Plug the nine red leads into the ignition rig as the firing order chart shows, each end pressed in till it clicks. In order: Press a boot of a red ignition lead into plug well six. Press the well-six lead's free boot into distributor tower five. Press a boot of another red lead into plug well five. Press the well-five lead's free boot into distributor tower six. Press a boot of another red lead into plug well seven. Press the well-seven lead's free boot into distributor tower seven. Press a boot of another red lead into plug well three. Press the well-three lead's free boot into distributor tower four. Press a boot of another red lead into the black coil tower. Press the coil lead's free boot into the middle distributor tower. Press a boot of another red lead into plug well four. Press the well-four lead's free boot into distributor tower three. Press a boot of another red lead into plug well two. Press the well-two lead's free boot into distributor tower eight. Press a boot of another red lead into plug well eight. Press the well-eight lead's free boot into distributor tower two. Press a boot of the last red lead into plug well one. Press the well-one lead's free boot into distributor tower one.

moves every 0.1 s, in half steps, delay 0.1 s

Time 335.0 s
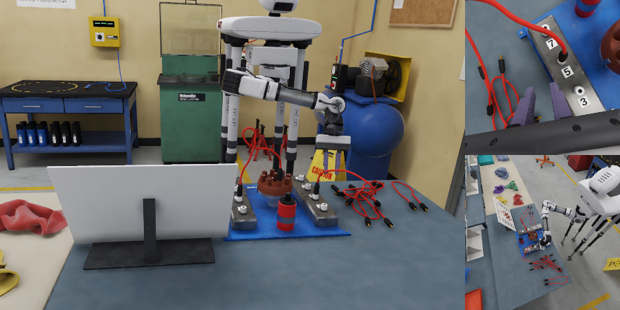C520 R592622541496593464402502518025e507555583

R623526504547544483500e616556460
R623526504545544479500e604558473
R618528502544544475500e593558482
R598540502538540475500e566566494
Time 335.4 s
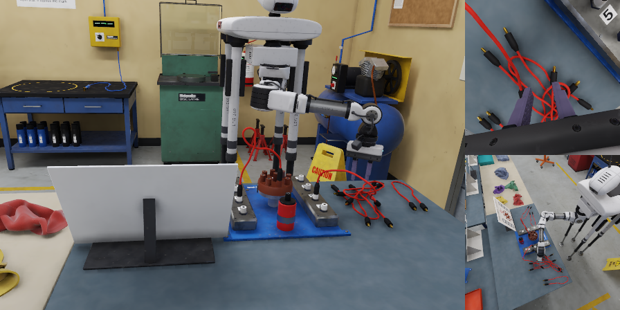C520 R617627542500600499412501548032e532566574

R572556501530536476500e538570499
R540560499519524483500e514558503
R514556499509512489500e498544504
R500536498
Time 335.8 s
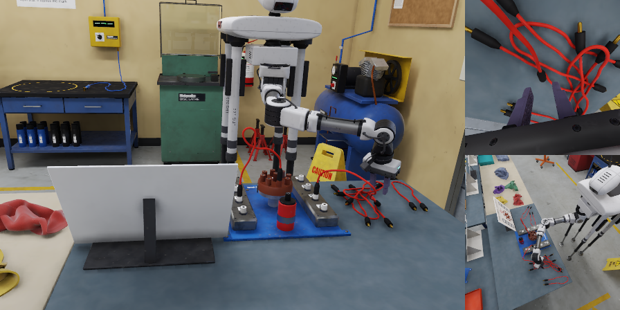C520 R633638543518596520427499568032e542579573

R498516498
hold
R500500500500500500500
hold
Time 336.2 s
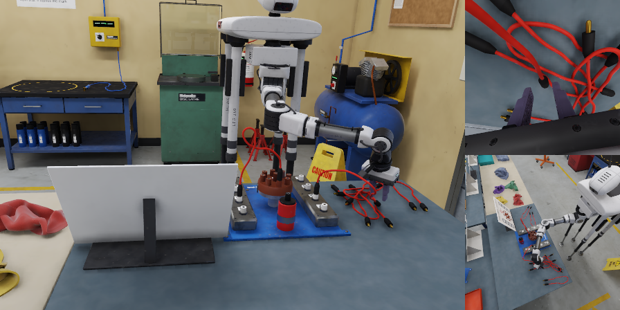C520 R633642542520596521428500570032e542582573

R500516506498502502500
R501536512494504506500
R503544512494504506500
R505534508496502502468
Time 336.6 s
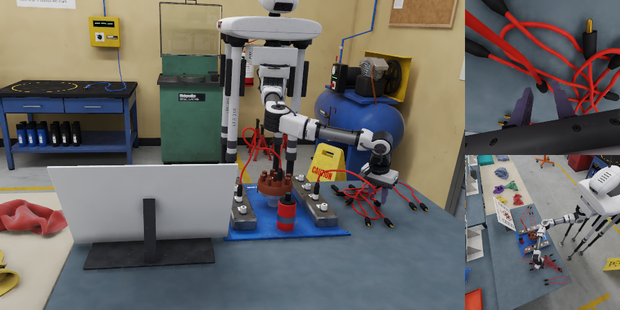C520 R634648544518597518430499571032e542584574

R502520502
hold
hold
R500500500
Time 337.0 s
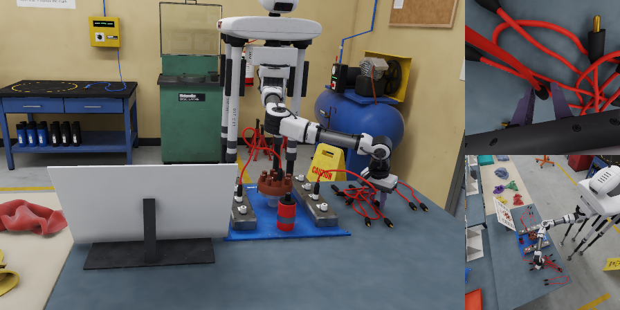C520 R634650544518597518430500571020e543585574

hold
R500498500
R486472497496498504500e490474497
R467440492489492511500e478448495
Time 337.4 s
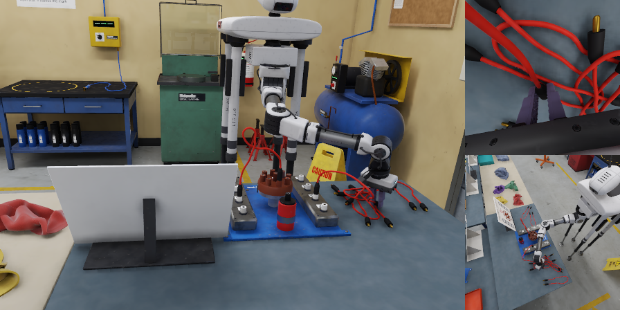C520 R634650544518597518430500571016e542585574

R435422488479486519500e460426497
R407424484472480526500e450420499
R390428479466476530500e434420508
R386430477462474531500e433420514
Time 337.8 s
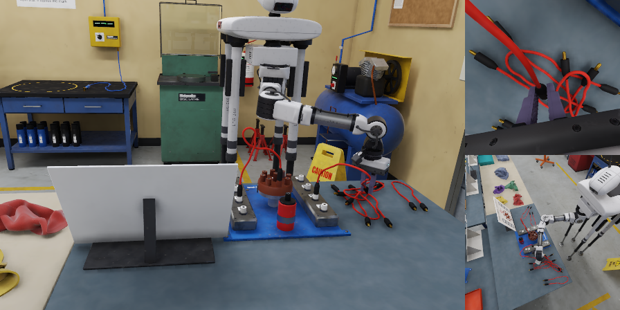C520 R619635542503600502422501563016e535572573

R384434478462474529500e425418523
R382436478462472525500e414422534
R380438478465468520500e403432545
R380442478469466516500e397444555
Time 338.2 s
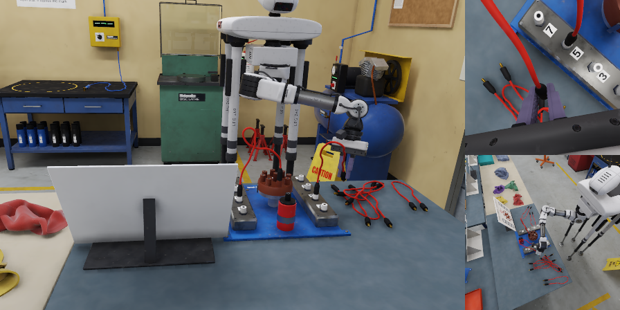C520 R595621537487595473411501546016e519556578

R380444476473464512500e384454570
R380448476476460508500e379466584
R378452474482456503500e374478600
R376458474486452501500e379494612
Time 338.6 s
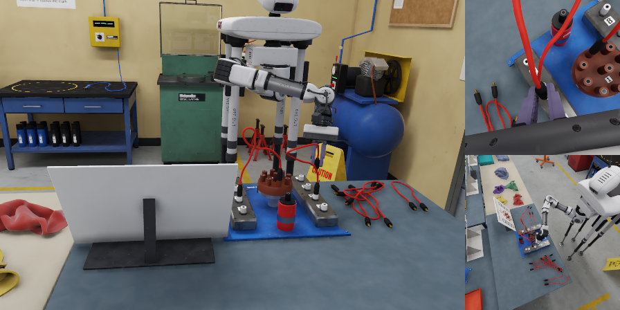C520 R570610532490587452402500520016e496546592

R374462474488450501500e386512620
R376466476486450499500e400528621
R391488481482454497500e413548616
R409516488476460496500e431570603
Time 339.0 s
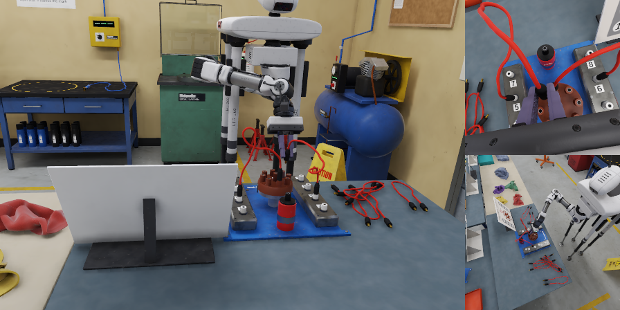C520 R544602527509582444401500485016e472547616

R446540496480472495500e455568571
R476550500488486497500e478554534
R496538502e493530509
R502518502498500500500e498508502
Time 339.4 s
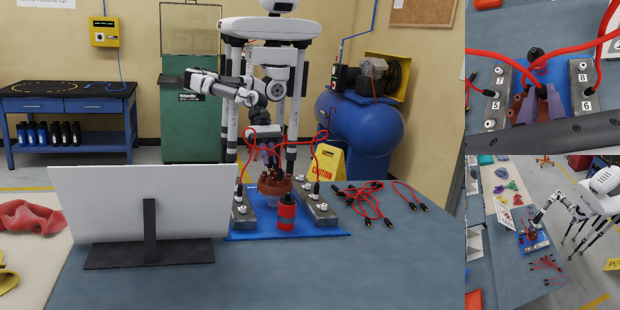C520 R534610526521575437405500468016e462560631

hold
R500500500
hold
hold
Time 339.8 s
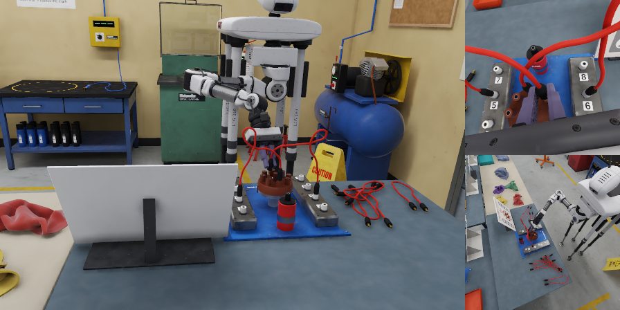C520 R534611526521574437405500468016e462561632

hold
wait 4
R500506500488500495500
R500512500477500491500
R500516500482500493500
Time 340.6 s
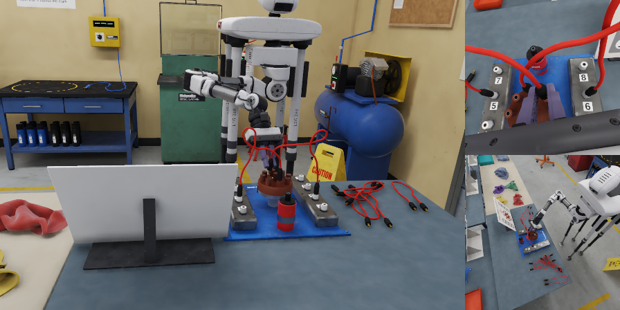C520 R534612526522572435405500468016e461563633

R500514500
R500514500
R500514500
R500516500
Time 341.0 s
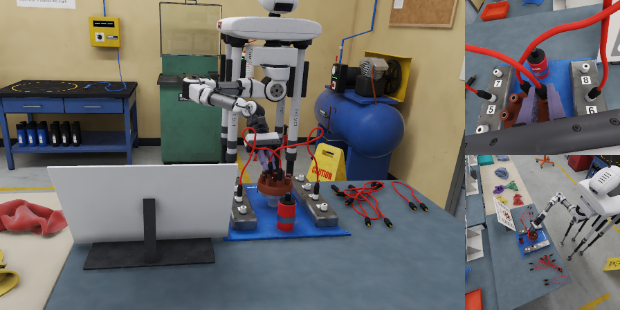C520 R534615526524566429405500468016e460570636

R500522500
R502528498
R502532496e502518496
R502526496e503508492
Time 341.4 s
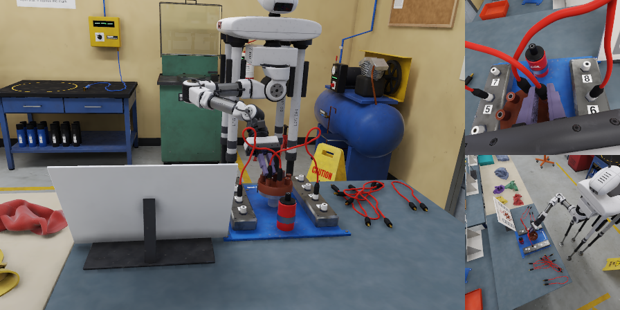C520 R534618526524565428405499468016e460574636

Re503504492
R502508498
R502500500
R502498500
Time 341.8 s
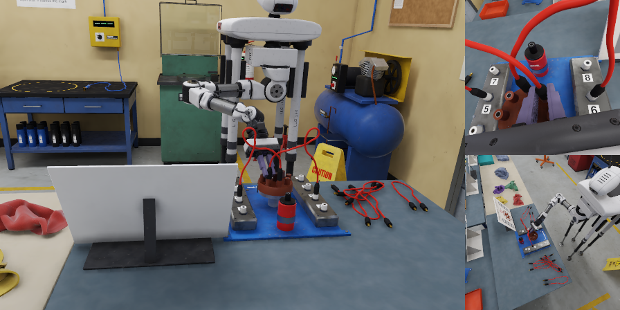C520 R534619526524566428405499468016e460574636

hold
R502496500
R502496500500500498500
R502496500500500498510
hold
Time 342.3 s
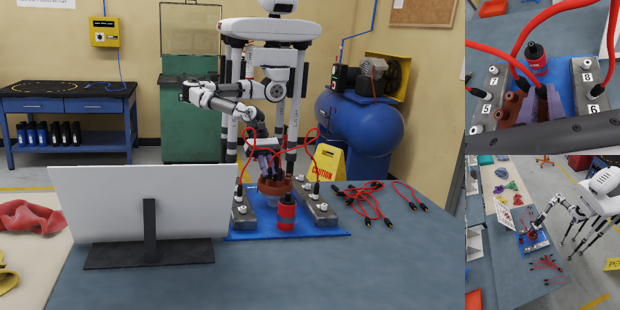C520 R534619526523567429405500468016e460573636

hold
hold
R496498504
R489480523508498503500
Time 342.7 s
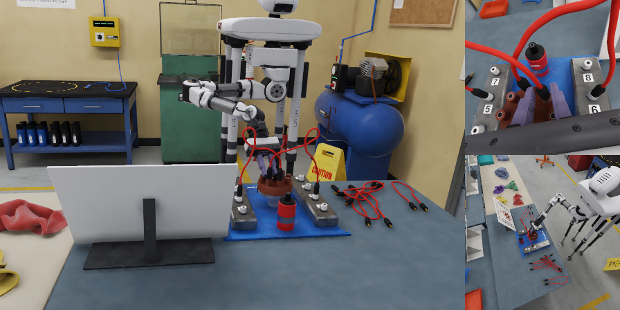C520 R534618526524566429405500468025e460573635

R481458543518494507500
R477440554533484514500e501422516
R477434554545476521500e510422497
R495430552550464525500
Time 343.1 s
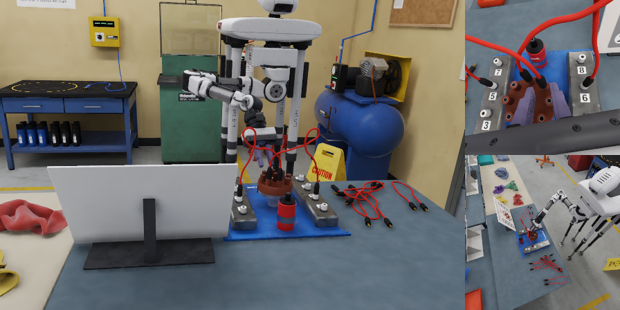C520 R531611534523576439407499464026e460562639

R515428551548456527506
R553452541544450529500
R592486524540446531500e570446383
R619514510534442532500e593460362
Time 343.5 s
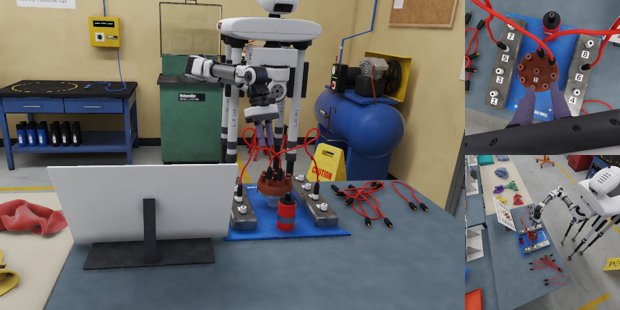C520 R534598544520594473421499438026e466547630

R626526502528442532500e605486359
R628530502520440533500e615518360
R630532499516438533500e628520373
R632534499512438533500e641508392
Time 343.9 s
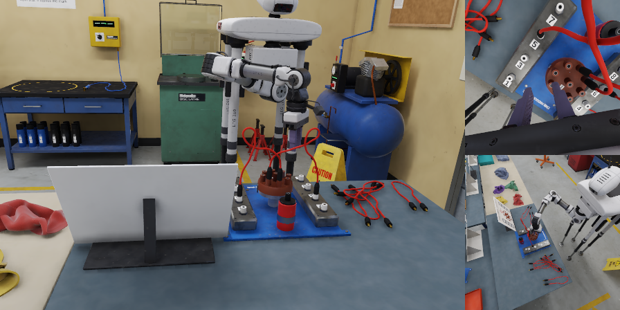C520 R563603545499600500459500409032e493545595

R632534499506438534500e654500410
R634534501502438532500e658504427
R634532499498438530500e661508445
R634534499496438528500e662500465
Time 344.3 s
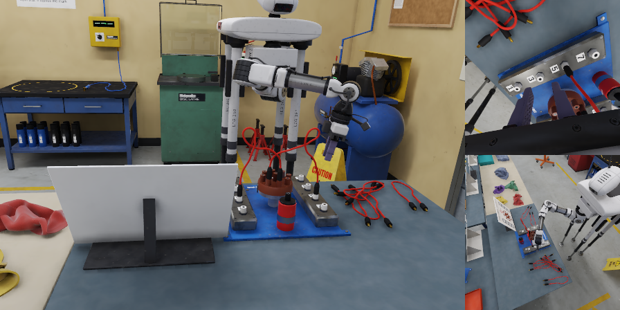C520 R587609545478598501497500400032e518545581

R634532499494438526500e659500481
R634532499490436525500e652512492
R634534499487436523500e642524503
R634534499485436521500e631526513
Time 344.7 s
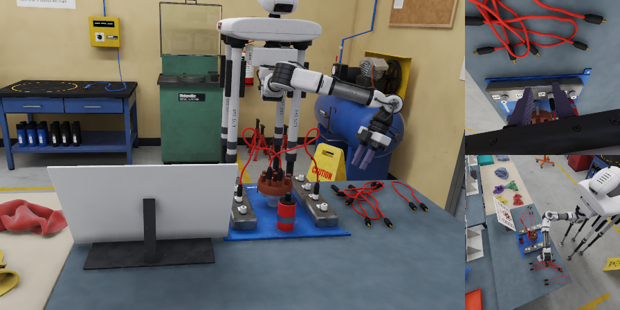C520 R615616545462591483541500409032e551546576

R634534497483438517500e624522524
R634534499481438515500e614522531
R634534499481436513500e600532531
R634534499479436511500
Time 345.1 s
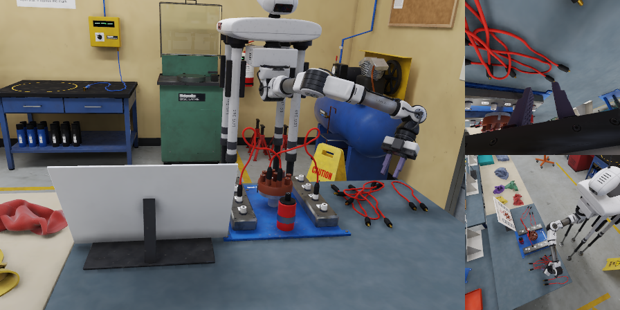C520 R643623545463582457576500435032e578552580

R632538497478436507500
R616546498480442503500
R592558498484450501500
R554564498488464501500e523532511
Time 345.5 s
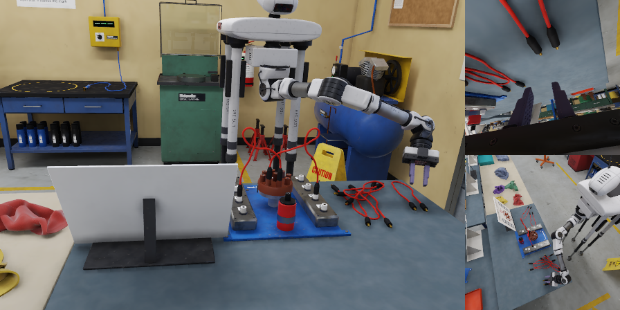C520 R669630545481572433596500473032e594560587

R520562499494480500500
R502542500498490498500
hold
R500502498
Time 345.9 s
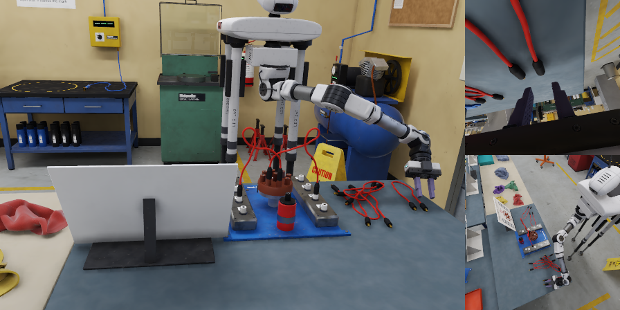C520 R676642545493568427600500491032e598566589

hold
R500502500
R500520500500502500500
R502540502
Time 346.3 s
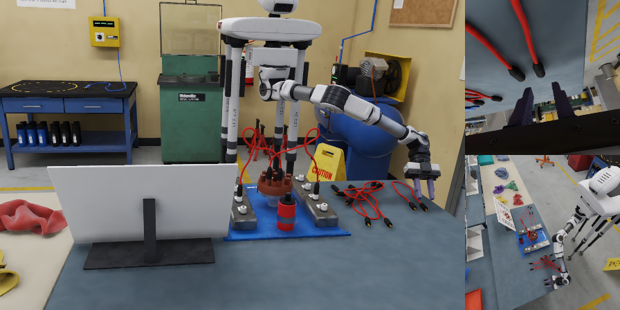C520 R676644544493568427600500491032e598567589

R504548502500502500500
R502538498500502500468
R500522498
hold
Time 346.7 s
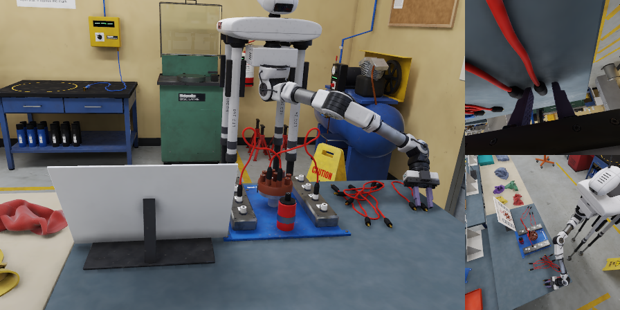C520 R677651544492568427599500489031e599572590

hold
hold
hold
R496502498
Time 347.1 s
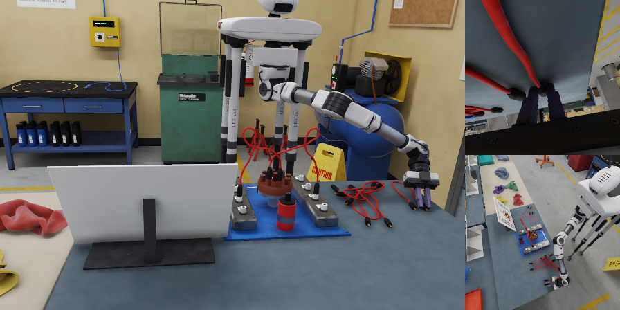C520 R677651544492568427599500489016e600573590

R482480493510504499500
R461452487522510497500
R432440474536518494500e425444457
R408452468549524491500
